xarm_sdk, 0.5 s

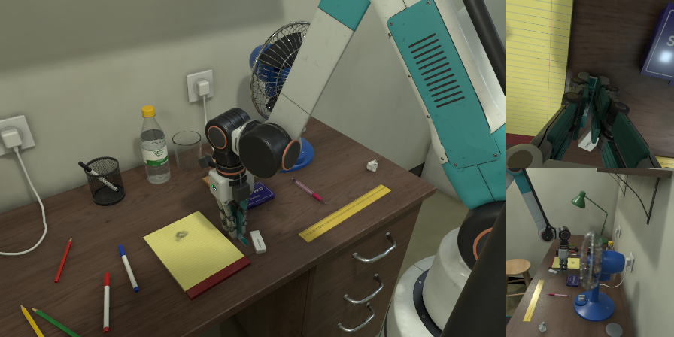R 505 142 20, -1 -1 -100, -1 -100 1, 10. Camera -67 495 651, 67 -47 -57, -58 -82 0
arm.set_servo_cartesian([505.2, 142.2, 20.0, 179.5, 0.3, -0.7])
arm.set_gripper_position(74)

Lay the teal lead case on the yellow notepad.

arm.set_servo_cartesian([515.5, 216.5, 56.2, 179.6, 0.3, -0.7])
arm.set_gripper_position(52)
